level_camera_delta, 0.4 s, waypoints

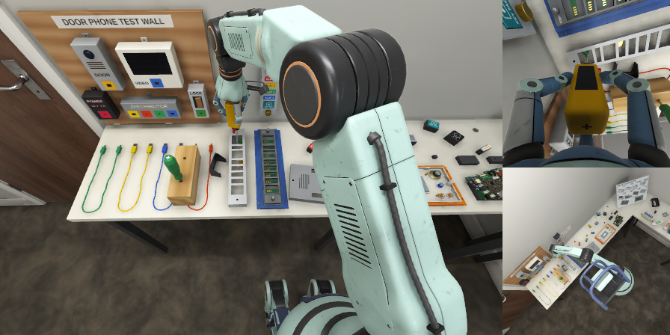R -54 519 517, -1 100 4, -68 2 -73, 41, tips 0 -29 145, 26 15 145, -23 13 145. Base. Camera 682, 0 85 52, 100 0 0

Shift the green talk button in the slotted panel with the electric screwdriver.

R501499503500500500485t501529485i467471473m519488490
